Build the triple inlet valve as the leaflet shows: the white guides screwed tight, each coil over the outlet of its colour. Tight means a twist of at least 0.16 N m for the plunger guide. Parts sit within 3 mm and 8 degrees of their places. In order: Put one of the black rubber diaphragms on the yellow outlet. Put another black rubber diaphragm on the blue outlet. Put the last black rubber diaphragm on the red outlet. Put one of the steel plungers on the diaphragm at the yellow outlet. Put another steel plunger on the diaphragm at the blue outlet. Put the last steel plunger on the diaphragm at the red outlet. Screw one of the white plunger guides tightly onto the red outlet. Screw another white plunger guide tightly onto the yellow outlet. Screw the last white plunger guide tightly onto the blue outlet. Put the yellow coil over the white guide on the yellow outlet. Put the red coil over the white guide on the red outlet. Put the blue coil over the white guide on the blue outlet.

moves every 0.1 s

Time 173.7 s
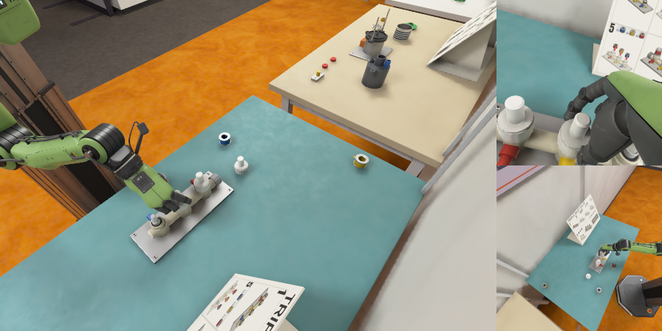C550 R451640336524595519563500423012t498529625i533566626m506545569r489542562e352611358

Rt513507499i491491497
R500501500t515507498i490491496
Rt517508499i490491497
Rt518508499i490490497
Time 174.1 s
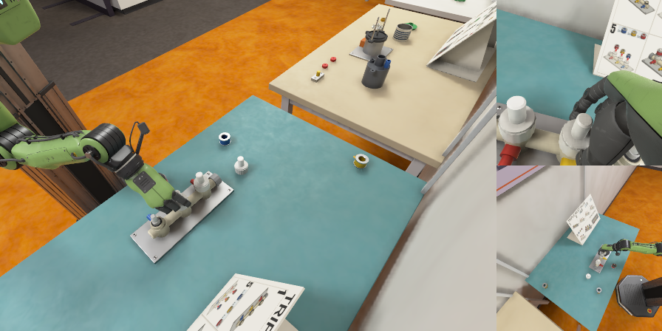C550 R451641337524595519564499423017t500525623i524570626m506545569r489542562e352611358

Rt519510498i491489497
Rt518511498i493488497
Rt514497501i495500500
Rt512495501i497503500
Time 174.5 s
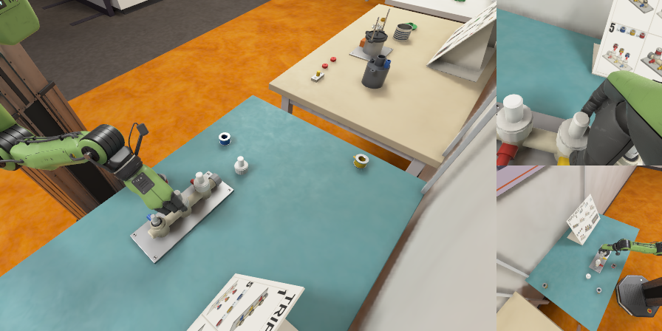C550 R451641336524595519564499423023t511521624i515573626m506545569r489542562e351611358

Rt511494501i498504500
Rt500496500i502503500
Rt490499500i510500500
Rt482504500i517496500
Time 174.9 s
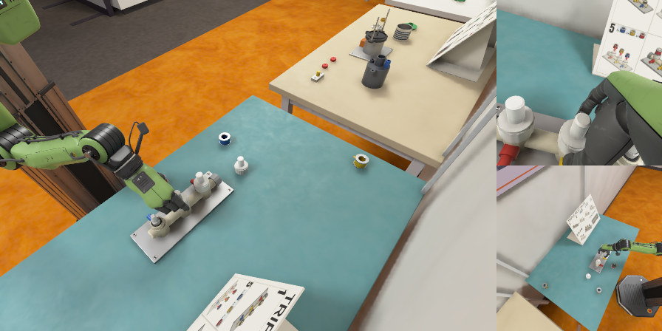C550 R451640336524595519564500423029t513517624i518576626m506545569r489542562e352611358

Rt481508500i518492500
Rt489509500i511491499
Rt499511500i501490499
Rt507513500i494488498
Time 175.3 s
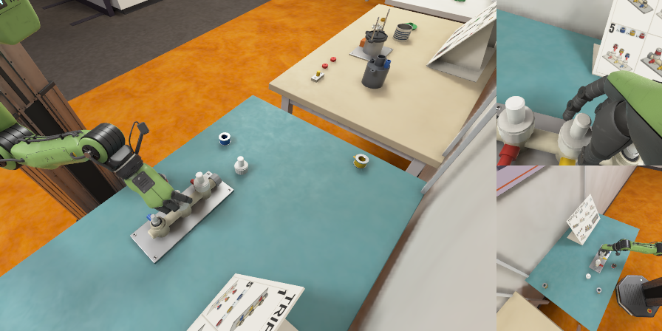C550 R451640336524595519563500423014t496527625i535566625m506545569r489542562e352611358

Rt509513499i492487497
Rt511509500i493490498
Rt511508499i493490497
Rt512508499i492491497
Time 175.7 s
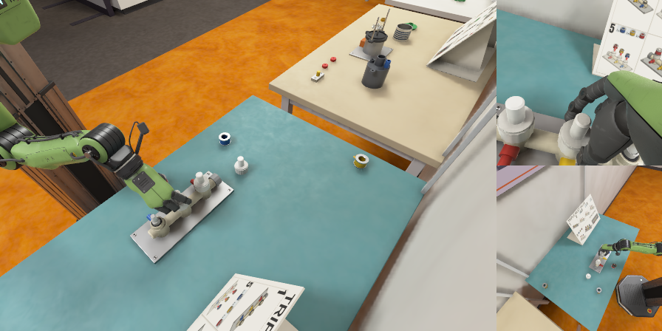C550 R451640336524595519564500423013t498527624i532566626m506545569r489542562e352611358

Rt514508498i491491496
Rt516508498i490491496
Rt517509498i490490497
Rt518509498i491489497
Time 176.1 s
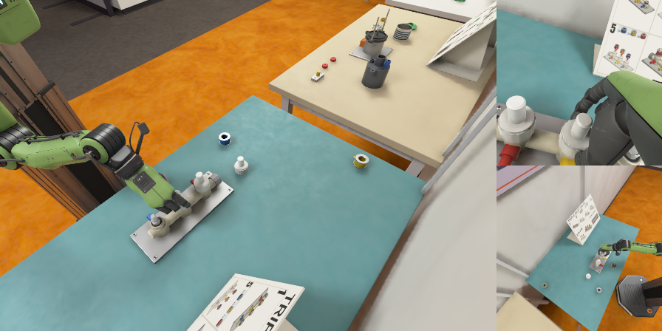C550 R451641337524595519564499423018t501525623i522571626m506545569r489542562e352611358

Rt518510498i492488497
Rt517511498
Rt512507499i498490498
Rt512499501i499498500
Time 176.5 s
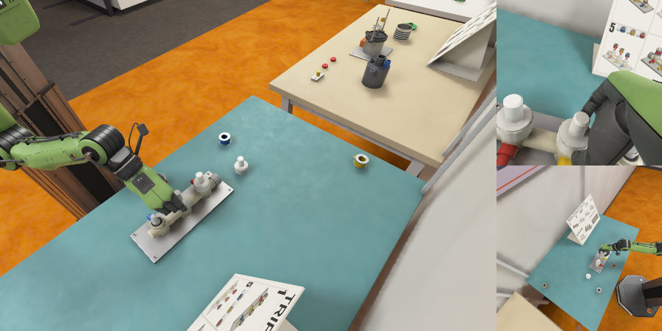C550 R451641336524595519564500423019t505524623i515572625m506545569r489542562e351611358

Rt512493501i498505500
hold
hold
Rt500498500i501501500
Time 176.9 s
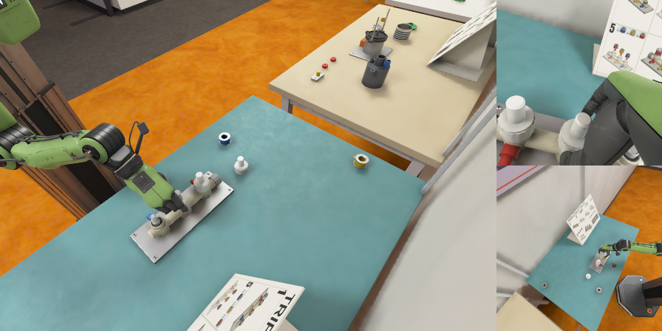C550 R451640336524595519564500423028t517517624i514577625m506545569r489542562e352611358

Rt498499500
Rt500501500i499500500
Rt499500500i500500499m500499502r500499501
Ri501500500m500499505r501498504
Rm500500502
Rt499496500i500504500m500500502
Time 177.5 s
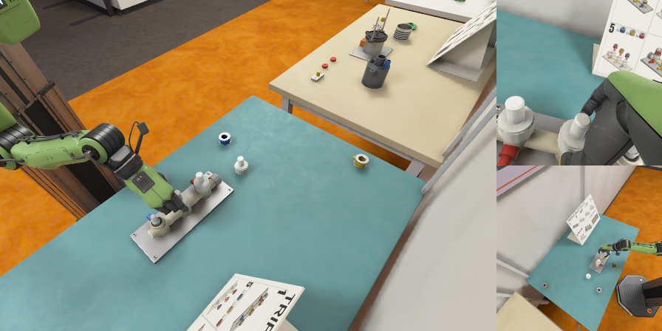C550 R451640336524595519563500423028t516517624i515577625m506544573r490540565e352611358

Ri500503500
R500500500
Rm500500501
R500498500
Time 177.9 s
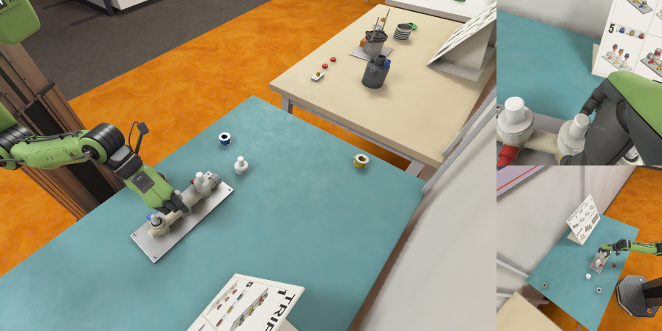C550 R451640336524595519563500423033t515513624i515580625m506544574r490540566e352611358

R500492501500501500500
R502485503
R507476507500499500500
R515473515500496500500
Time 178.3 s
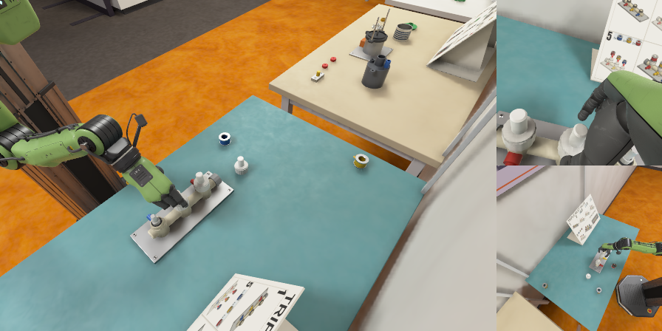C550 R452633337524595520563500423034t515513624i515580625m506544574r490540566e354610358

R524479525500491500500
R531488532500488501500
R535497536500486501500
R536504537500486500500
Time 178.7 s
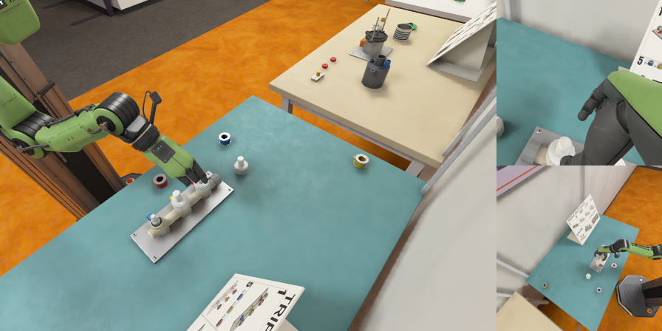C550 R465627350520595523575500434034t515513624i515580625m506544574r490540566e368607366

R534507536500487499500
R534508536500488499500
R534510536500488500500
R532513534500490500500
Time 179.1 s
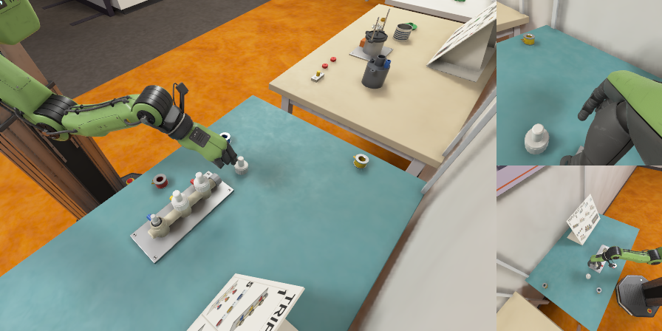C550 R481630365515595527587501450034t515513624i515580625m506544574r490540566e381601375

R526516528500492499500
R518517520500495499500
R509515509
R503511502
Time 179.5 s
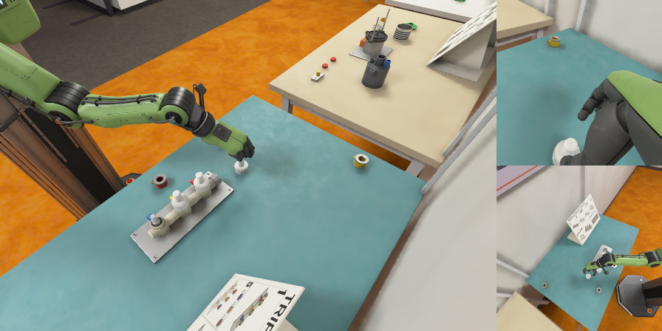C550 R489636373513595528591500458034t515513624i515580625m506544574r490540566e388596378

R500507500
R499503500500500500500
hold
hold
